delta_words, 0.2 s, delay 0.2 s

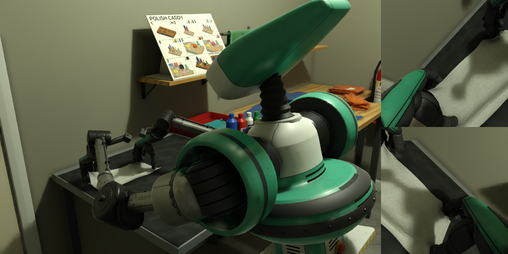R -196 545 1261, -1 100 2, -80 -2 60, 74, tips 16 2 125, 21 92 126, 4 90 125, -13 91 122, -28 92 108. L -345 545 1123, -2 100 2, 54 3 -84, 65, tips 15 -6 124, 21 -86 126, 4 -86 125, -13 -87 122, -28 -88 109. Base. Camera 1365, -1 30 95, 100 3 0

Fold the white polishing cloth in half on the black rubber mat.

R down 2 away 1 tipaway 0 close 11t500510500i500496500m500496500r500496500l500497501 L left 1 tipaway 0t501500500i500499500m500500500r500499500l500499500 B500500500
